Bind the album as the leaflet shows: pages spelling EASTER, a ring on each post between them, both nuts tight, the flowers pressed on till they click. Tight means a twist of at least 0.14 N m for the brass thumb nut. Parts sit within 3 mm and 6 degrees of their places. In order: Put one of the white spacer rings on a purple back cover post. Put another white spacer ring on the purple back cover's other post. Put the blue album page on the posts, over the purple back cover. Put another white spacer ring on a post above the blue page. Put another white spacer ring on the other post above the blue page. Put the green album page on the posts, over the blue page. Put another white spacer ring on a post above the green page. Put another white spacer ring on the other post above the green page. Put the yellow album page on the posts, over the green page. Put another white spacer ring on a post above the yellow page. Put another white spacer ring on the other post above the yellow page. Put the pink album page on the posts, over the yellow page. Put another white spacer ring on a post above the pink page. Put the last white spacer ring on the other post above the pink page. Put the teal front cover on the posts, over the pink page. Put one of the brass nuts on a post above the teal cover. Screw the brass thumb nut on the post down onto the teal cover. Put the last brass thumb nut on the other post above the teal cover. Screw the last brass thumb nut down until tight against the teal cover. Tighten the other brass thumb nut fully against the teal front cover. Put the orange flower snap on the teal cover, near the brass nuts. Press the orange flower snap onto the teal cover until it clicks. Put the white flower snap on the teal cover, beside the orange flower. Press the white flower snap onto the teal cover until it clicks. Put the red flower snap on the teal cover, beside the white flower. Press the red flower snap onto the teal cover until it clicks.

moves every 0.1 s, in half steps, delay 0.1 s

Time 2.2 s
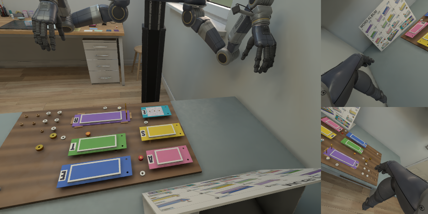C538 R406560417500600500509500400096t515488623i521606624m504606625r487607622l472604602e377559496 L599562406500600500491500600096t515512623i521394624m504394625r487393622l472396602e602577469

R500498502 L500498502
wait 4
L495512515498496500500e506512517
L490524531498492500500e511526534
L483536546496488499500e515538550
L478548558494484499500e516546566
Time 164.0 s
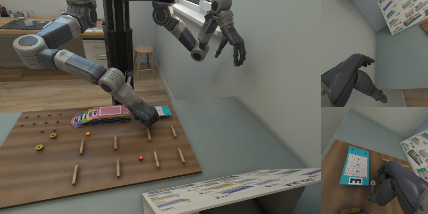C538 R499625377502599514599501483014t518526607i518567608m507543575r491540566l478539559e397562392 L587571435503600497444504583096t515512623i521394624m504394625r487393622l472396602e570585499

R500512502
hold
R498502502
Rt500504500i500496500
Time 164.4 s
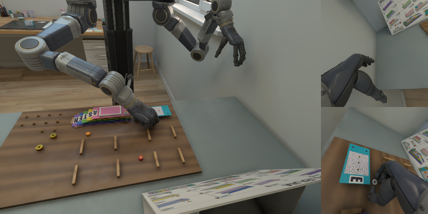C538 R499627377502599514598500483013t518527606i518566607m507543575r491540566l478539559e398564393 L587571435503600497444504583096t515512623i521394624m504394625r487393622l472396602e570585499

Rt500505500i500495500
hold
Ri501495500
Rt500502500i501496500
Rt500502500i501496500
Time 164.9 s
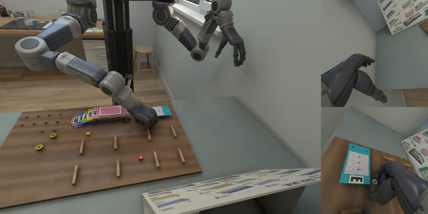C538 R499627377502599514598501483007t518531606i518561607m507543575r491540566l478539559e398564393 L587571435503600497444504583096t515512623i521394624m504394625r487393622l472396602e570586499

Rt500499500i499500500
Rt500500499i500499499m500500498r499500498l501500499
Rm500500497r499500497l501500497
Rt500502500i500498500m500500497
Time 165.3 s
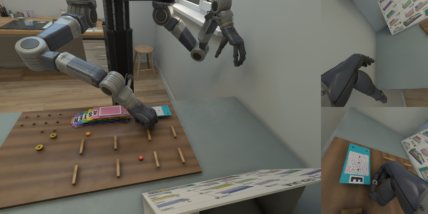C538 R499627377502599514598501483006t518531605i518559607m507543574r490540565l479539559e398564393 L587571435503600497444504583096t515512623i521394624m504394625r487393622l472396602e570585499

Rm500500497r500500497
Rm500500497l500501498
hold
Rm500500498r500501498
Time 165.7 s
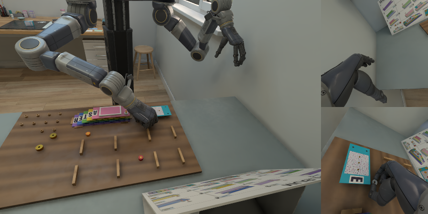C538 R499627377502599514598500483004t518532606i518559607m507543569r490540562l479540555e398564393 L587571435503600497444504583096t515512623i521394624m504394625r487393622l472396602e570585499

R498494502
R498484502
R498464500t500502499i501497499
R497448503e494470493
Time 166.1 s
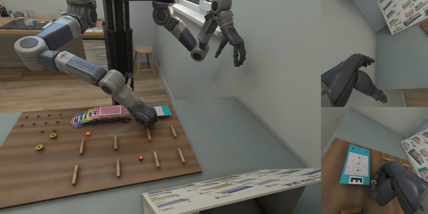C538 R499625377502599514599501483004t518533606i518559608m507543568r490541561l479540555e398563392 L587571435503600497444504583096t515512623i521394624m504394625r487393622l472396602e570586499

R490434508500504500500i500497499e485462495
R480428512500510500500i500497499e471458500
R466448522500520500500e459458507
R455472528500528500500
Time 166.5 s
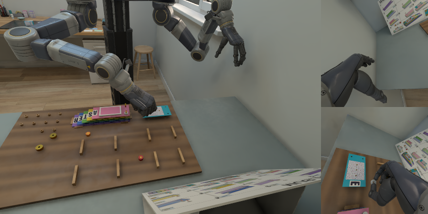C538 R496611379503599513597500477003t518533606i518559608m507543568r490541560l479540555e394555392 L587571435503600497444504583096t515512623i521394624m504394625r487393622l472396602e571585499

R449486531500532500500
R447494532500532500500
R445498532500532500500
R449498531500532500500
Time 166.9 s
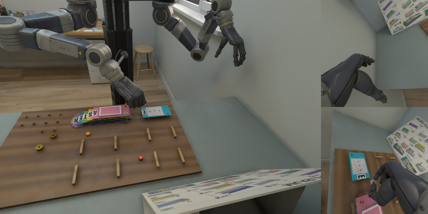C538 R485609386506599512589500455003t518533606i518559608m507543568r490541560l479540555e382549396 L587571435503600497444504583096t515512623i521394624m504394625r487393622l472396602e570585499

R457500528500528500500e464496522
R466500522500522500500
R475500516500514500500
R484500512502508500500
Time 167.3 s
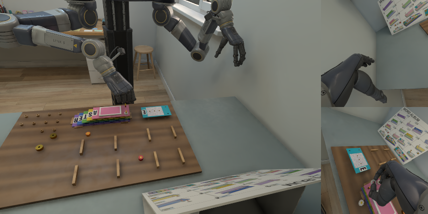C538 R476608391509599510579499438003t518533606i518559608m507543568r490541560l479540555e373548402 L587571435503600497444504583096t515512623i521394624m504394625r487393622l472396602e571586499

hold
hold
hold
R498510498
R496520499
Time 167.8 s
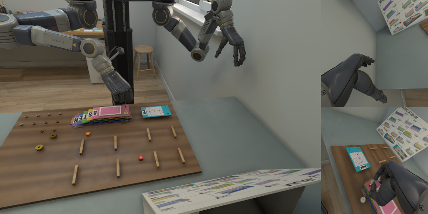C538 R475609392509599511577500437003t518533606i518559608m507543568r490541560l479540555e371549403 L587571435503600497444504583096t515512623i521394624m504394625r487393622l472396602e571586499

R496518499
R498512500
R500508500
R500506502
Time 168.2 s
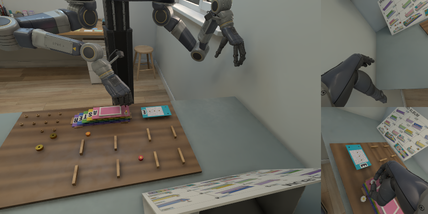C538 R475613391509599511577500437003t518533606i518559608m507543568r490541560l479540555e371552404 L587571435503600497444504583096t515512623i521394624m504394625r487393622l472396602e571586499

R498506502
R498506502
R498508502
R498510502
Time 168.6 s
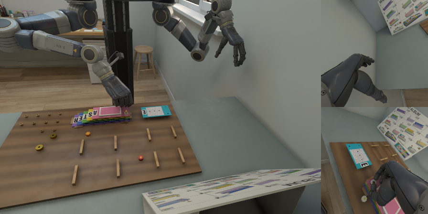C538 R475614391509599511577500437003t518533606i518559608m507543568r490541560l479540555e371553404 L587571435503600497444504583096t515512623i521394624m504394625r487393622l472396602e571586499

R498510502
R500510500t500501500
R500508500t500501500i500499500
R498506502t500499500i500501500
